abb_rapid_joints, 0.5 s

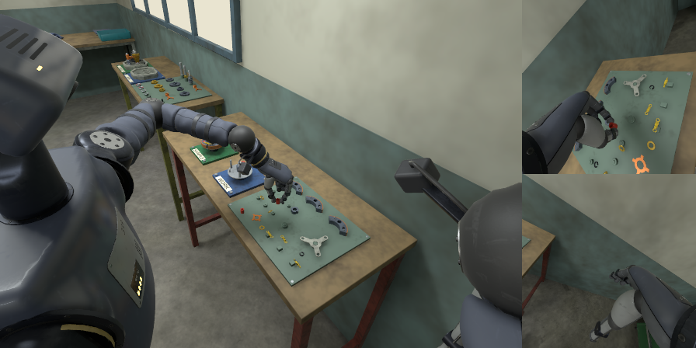R joints 100 60 -62 111 -101 98 -133, 505 -276 356, 0 0 -100, 100 0 0, 96, tips 15 -12 123, 21 106 124, 4 106 125, -13 107 122, -28 104 102. L joints 60 75 -68 123 62 -55 31, 482 269 93, 1 0 -100, -92 38 -1, 2, tips 15 -33 125, 16 -57 126, 6 -44 69, -10 -41 61, -21 -41 55. Torso joints 703. Base. Camera 234 -338 672, 24 77 -60, 95 -30 0
T_ROB_R: MoveAbsJ [99.9,60.0,-62.5,111.1,-101.0,98.0,-132.9], vmax, fine, tool0;
T_ROB_R: g_MoveTo 96.0;
T_ROB_R: Set_thumb [14.9,-12.0,123.1];
T_ROB_R: Set_index [21.1,105.6,124.2];
T_ROB_R: Set_middle [3.9,106.3,125.3];
T_ROB_R: Set_ring [-12.5,106.7,121.6];
T_ROB_R: Set_little [-28.1,104.3,102.2];
T_ROB_L: MoveAbsJ [60.3,74.6,-67.9,123.2,61.9,-55.2,30.7], vmax, fine, tool0;
T_ROB_L: g_MoveTo 2.0;
T_ROB_L: Set_thumb [15.2,-33.4,124.6];
T_ROB_L: Set_index [16.4,-56.7,125.5];
T_ROB_L: Set_middle [6.5,-44.1,68.6];
T_ROB_L: Set_ring [-10.3,-41.2,60.6];
T_ROB_L: Set_little [-21.3,-40.5,55.0];
Set_torso [702.5];
Set_base [0.0,0.0,0.0];

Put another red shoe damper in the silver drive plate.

T_ROB_R: MoveAbsJ [99.9,60.0,-62.5,111.0,-101.0,98.1,-132.9], vmax, fine, tool0;
T_ROB_L: MoveAbsJ [57.5,93.0,-65.8,113.0,91.5,-44.8,-5.3], vmax, fine, tool0;
T_ROB_L: g_MoveTo 0.0;
T_ROB_L: Set_thumb [15.4,-37.4,123.9];
T_ROB_L: Set_index [16.8,-51.4,123.9];
T_ROB_L: Set_middle [6.4,-44.0,68.8];
T_ROB_L: Set_ring [-10.1,-40.9,60.8];
T_ROB_L: Set_little [-20.7,-40.5,54.9];
